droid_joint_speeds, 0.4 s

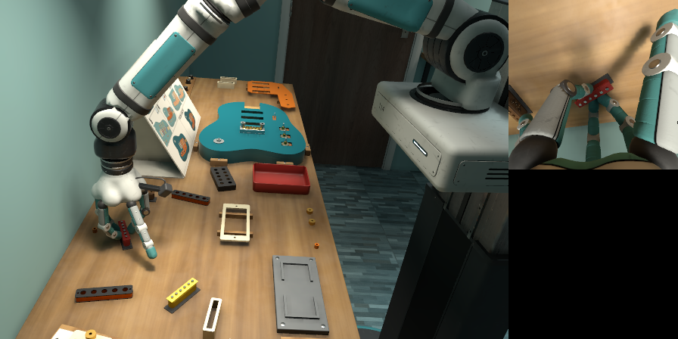R joints 0 65 74 0 41 -19, 694 -2 26, 0 0 -100, 94 33 0, 12, tips 0 -14 146, 111 -36 131, 8 12 146, -8 12 146, -112 -36 129. Torso joints 830. Base. Camera 527 747 600, -12 -87 -49, -99 9 7

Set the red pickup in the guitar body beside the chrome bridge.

[0.00, -0.03, 0.01, 0.00, 0.01, 0.00, 1.00, 0.000, 0.004, -0.004, -0.021, 0.006, 0.016, 0.000, -0.004, -0.003, 0.003, -0.002, -0.005, 0.019, 0.006, 0.016, 0.000, 0.000, 0.000, 0.000]
